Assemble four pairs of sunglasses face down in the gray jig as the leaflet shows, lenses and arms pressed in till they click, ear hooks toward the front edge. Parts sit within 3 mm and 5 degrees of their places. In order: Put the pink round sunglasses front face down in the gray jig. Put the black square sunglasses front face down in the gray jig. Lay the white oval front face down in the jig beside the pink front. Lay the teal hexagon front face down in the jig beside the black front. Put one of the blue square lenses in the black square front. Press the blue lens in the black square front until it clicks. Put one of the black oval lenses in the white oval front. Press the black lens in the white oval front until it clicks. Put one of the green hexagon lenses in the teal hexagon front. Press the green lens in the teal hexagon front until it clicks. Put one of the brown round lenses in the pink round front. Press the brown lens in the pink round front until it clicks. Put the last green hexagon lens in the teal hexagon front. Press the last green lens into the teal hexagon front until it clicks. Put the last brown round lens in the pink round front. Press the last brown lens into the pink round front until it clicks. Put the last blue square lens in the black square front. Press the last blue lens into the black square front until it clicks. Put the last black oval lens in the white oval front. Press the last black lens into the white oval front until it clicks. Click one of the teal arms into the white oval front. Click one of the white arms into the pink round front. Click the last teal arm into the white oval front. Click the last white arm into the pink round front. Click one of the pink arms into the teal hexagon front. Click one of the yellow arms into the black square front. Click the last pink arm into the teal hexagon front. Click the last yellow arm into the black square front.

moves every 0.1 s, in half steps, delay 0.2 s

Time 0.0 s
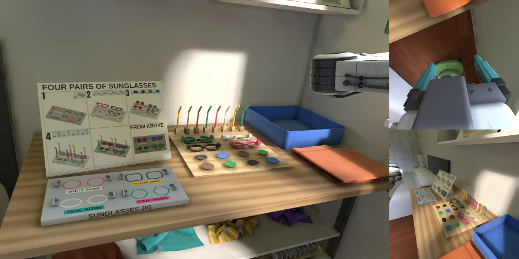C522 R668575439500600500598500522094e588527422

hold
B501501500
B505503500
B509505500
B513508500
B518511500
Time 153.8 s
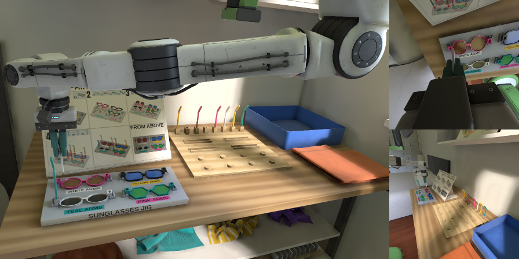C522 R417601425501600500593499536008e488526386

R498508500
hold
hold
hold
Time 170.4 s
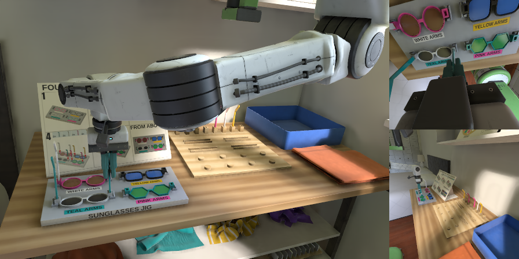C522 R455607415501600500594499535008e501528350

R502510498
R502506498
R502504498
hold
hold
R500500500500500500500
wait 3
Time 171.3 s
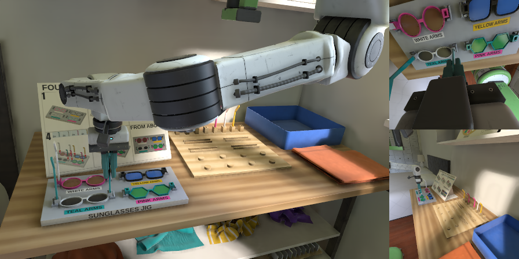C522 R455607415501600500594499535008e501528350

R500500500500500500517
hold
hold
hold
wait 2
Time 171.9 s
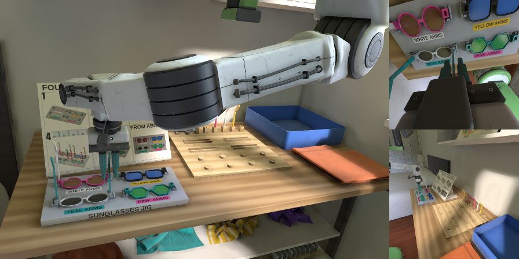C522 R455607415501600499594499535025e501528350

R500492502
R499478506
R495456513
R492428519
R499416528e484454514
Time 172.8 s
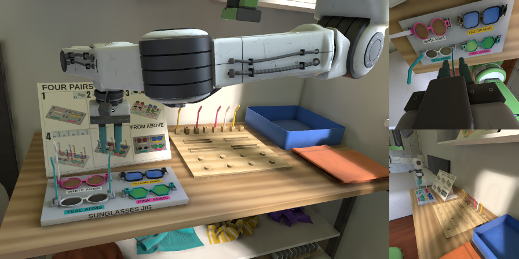C522 R457587424501600500594500535025e497517354

R577502576e480504539
R579502577e479498541
R577502576502500500500
R577502576502502500500
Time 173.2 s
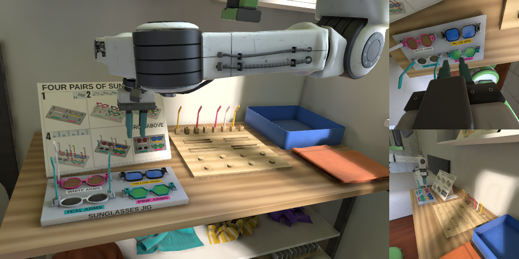C522 R473585440500600499593500535025e493517362

R577500576
R577500576e478506569
R577502576e479502577
R577502578502500500500
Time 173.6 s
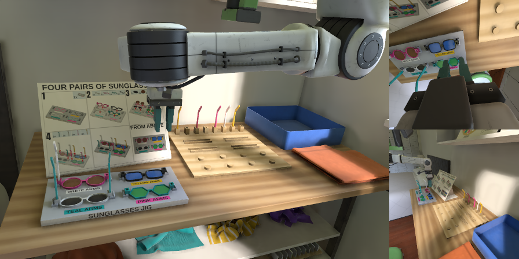C522 R490586456500600500594500535025e489519376

R574502580e488524588
R568500585e495542595
R561502590e500538605
R553502594502502502500e502514606
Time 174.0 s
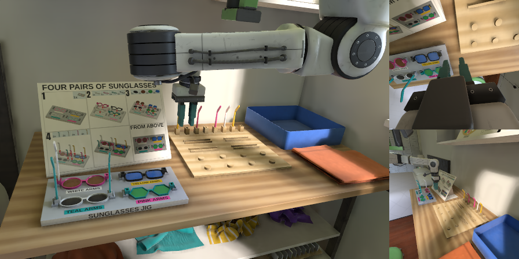C522 R506586473500600501594500535025e486524395

R548500597
R544500598
R544502598
R544500598
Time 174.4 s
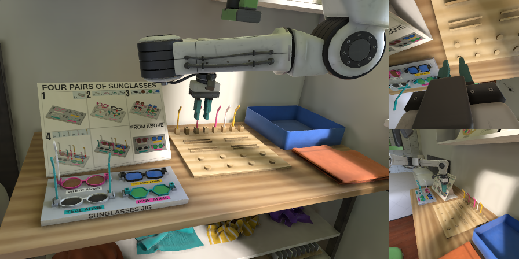C522 R518586493500600501594500534025e489526419

R544500600e534496601
R544502600e540494598
R544502600502502502500e545494593
R544500600e551496589
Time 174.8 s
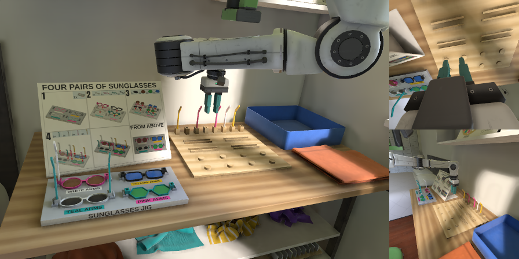C522 R528587515500600501594500534025e496526441

R542500600e556492586
R542500600
R544500600504500502500
R541500596
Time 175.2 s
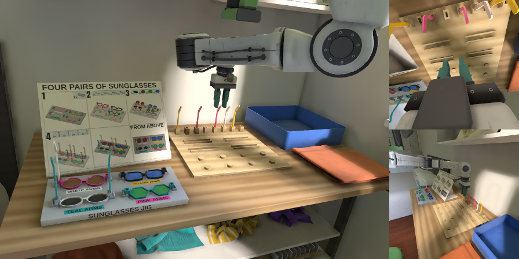C522 R538587536499600501594500533025e510525461

R536502584
R528504567
R517508542
R505508522
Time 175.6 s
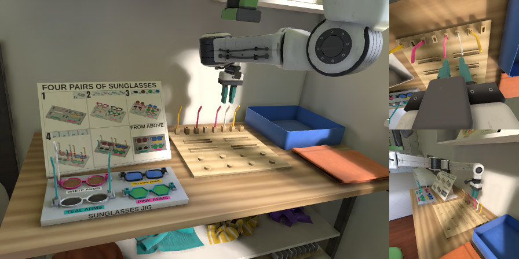C522 R547588555499600502594500533025e527524476

R501506510
hold
hold
R498500498
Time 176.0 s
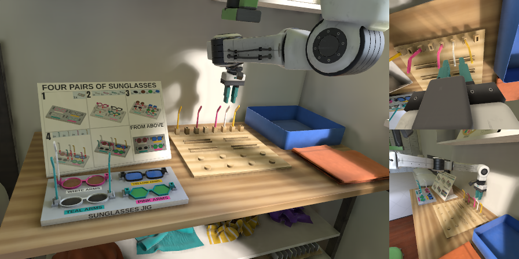C522 R549590560499600503594500533025e530525478

hold
hold
hold
R498514500
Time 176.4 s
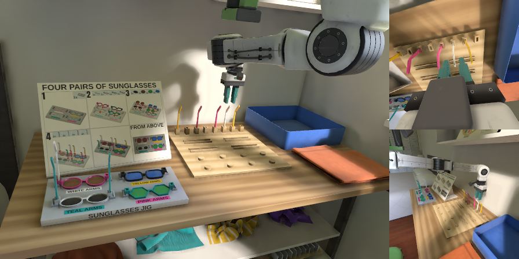C522 R549590560499600503594500533025e530525478

R496530500498500498500
R498548502
R500560502
R500566500e514526500
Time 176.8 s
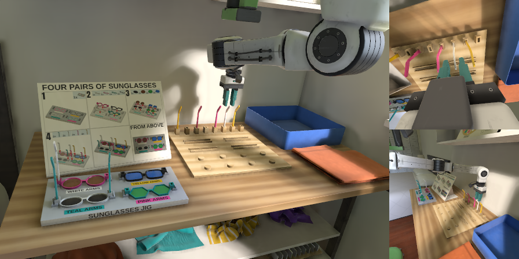C522 R548596560500600502594500533025e532528478

R498562500
R498546502
R502530502
R500514500
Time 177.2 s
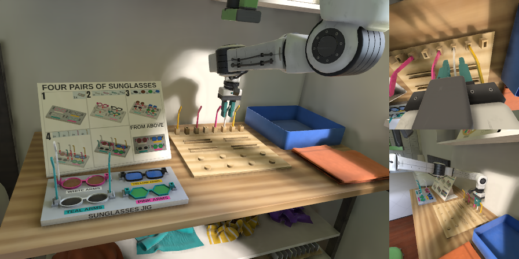C522 R548609560500600502594500533025e536534479

hold
hold
hold
R500498500500500500475
hold
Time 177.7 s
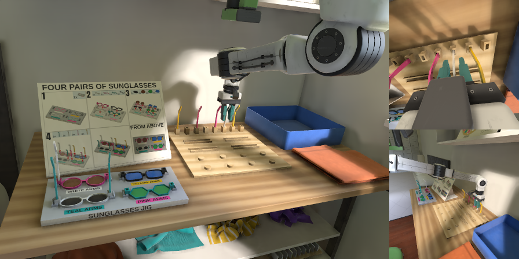C522 R548611560500600502594500533025e536535479

hold
hold
hold
hold
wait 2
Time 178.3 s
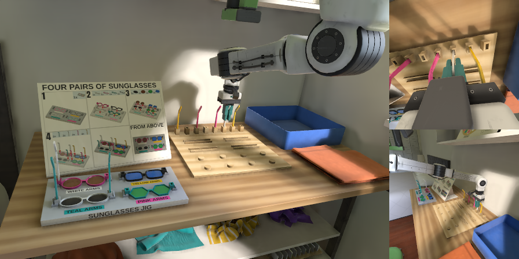C522 R548611560500600502594500533009e536535479

R500494498
R500480498
R500466498
R500454498
R504454485
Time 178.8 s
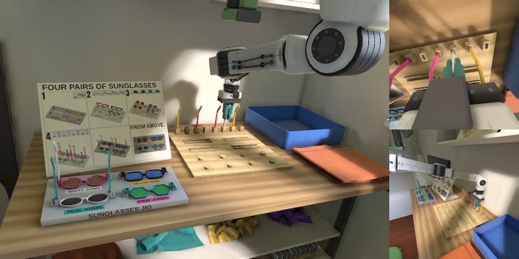C522 R548608560500600502594500533008e535533479

R512462460
R508476433e430494452
R500490409e420500437
R484498397e419508425
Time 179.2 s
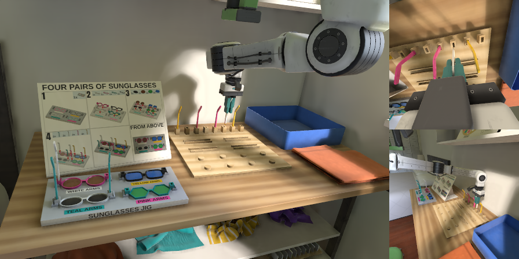C522 R550599555499600503594500533008e524530473

R464502397e424510420
R450500401e430506416
R449500403
R449500403498498498500
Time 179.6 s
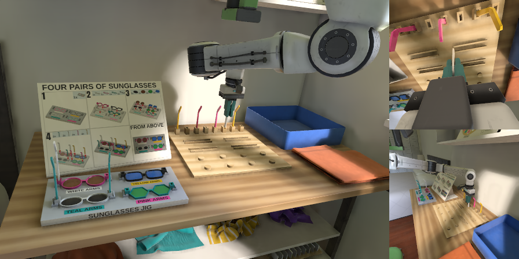C522 R544599534499600503594500533008e507531455

R447502404
R445502404e455498405
R447500404
R447500404498500500500
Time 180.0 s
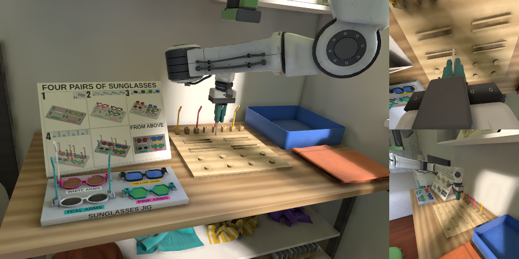C522 R532599513500600503594499534008e495532435

R447500406
R447500406e480492398
R447500406e486488397
R443500408498500498500e492488398
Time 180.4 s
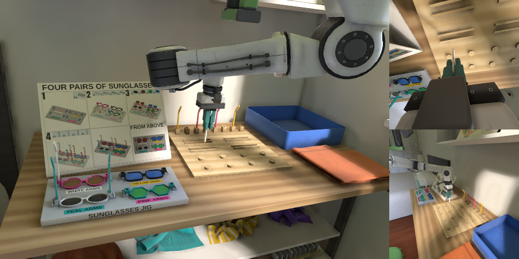C522 R520599493500600502594500534008e489532412

R436500413
R427498422
R418498433498498500500
R410500440e509486435
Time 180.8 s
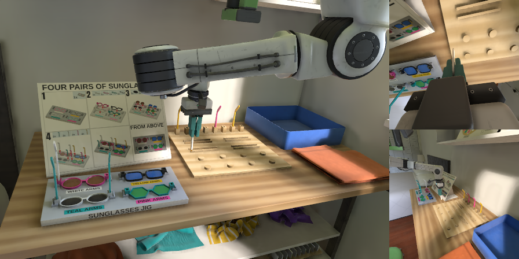C522 R506599473500600501594499534008e488530390

R409500442e509486443
R409500442e510488448
R409500442e509486457
R407498442
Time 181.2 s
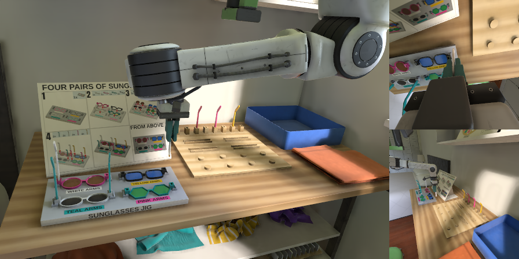C522 R487599461500600501594499535008e489527377

R409500442
R409500442498500502500
R409500442
R415500447e503494490
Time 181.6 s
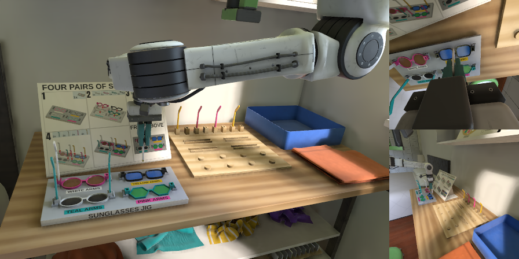C522 R466599448500600501594499535008e491526370

R426506454500498500500e500496498
R446512466
R474518483
R491518495
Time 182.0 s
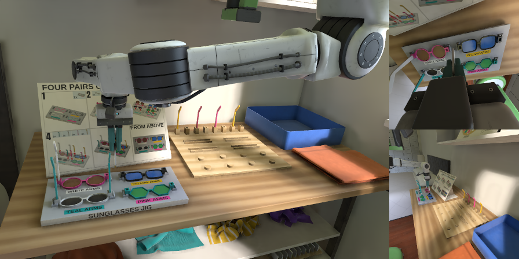C522 R449600438500600500594500535008e492526369

R498512500
R500504500
hold
hold
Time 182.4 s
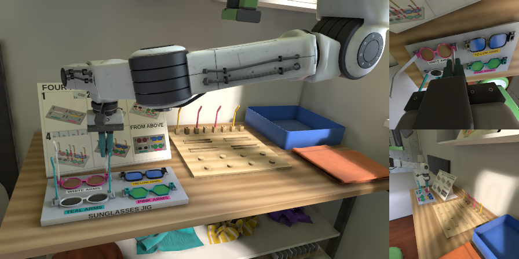C522 R447603437500600500594500535008e492527370

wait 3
R500502500498500500500
R502506498
R502508498
R500510498
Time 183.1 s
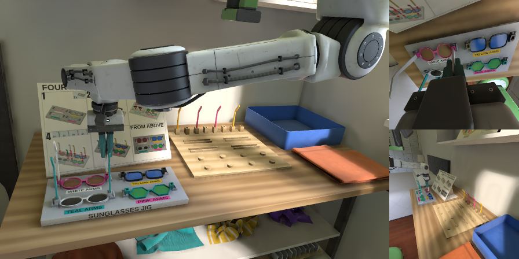C522 R447604436500600499594500535008e492528370

R500510500
R502512500
R502512500
R500512500
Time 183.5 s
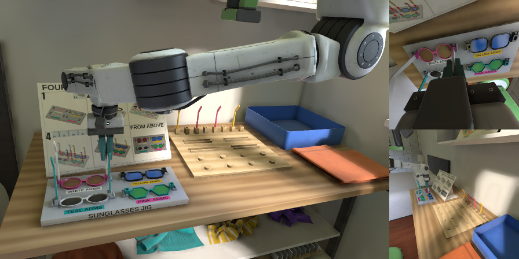C522 R447606436500600499594500535008e492529370

R500516500
R500520500
hold
R502518500
R502512500
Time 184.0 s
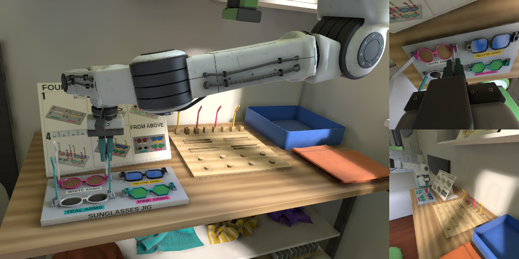C522 R447606436500600499594500535008e492529370

R502508500
hold
R500506500
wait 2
R500500500
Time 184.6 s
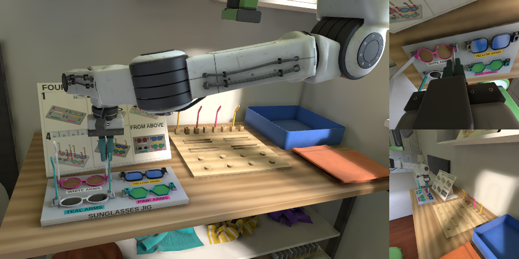C522 R447606436500600499594500535008e492529370

hold
hold
hold
R500500500500500500517
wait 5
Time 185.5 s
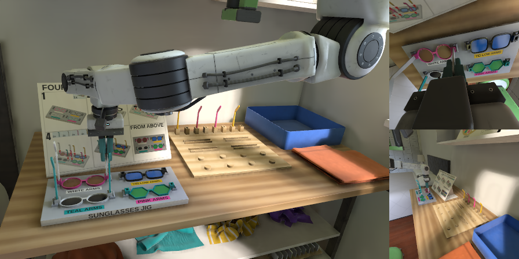C522 R447606436500600499594500535017e492529370

hold
hold
R500494502
R499480506
R495458513
